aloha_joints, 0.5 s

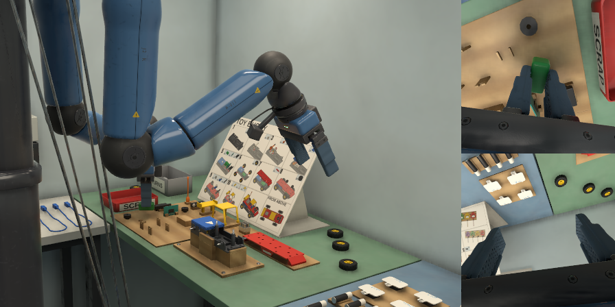R joints 11 -11 134 1 -93 -3, 440 -281 294, 50 -7 -86, 14 99 -1, 94. L joints 26 -4 88 0 -83 -55, 370 355 47, 0 0 -100, 50 87 0, 21. Torso joints 831. Base. Camera -414 -1189 595, 56 80 -23, 82 -57 2
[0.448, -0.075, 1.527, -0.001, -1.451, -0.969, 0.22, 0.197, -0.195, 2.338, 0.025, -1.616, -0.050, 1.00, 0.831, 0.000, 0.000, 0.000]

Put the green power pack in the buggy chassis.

[0.104, -0.160, 1.711, 0.000, -1.550, -0.931, 0.00, 0.195, -0.195, 2.338, 0.024, -1.616, -0.049, 1.00, 0.831, 0.000, 0.000, 0.000]
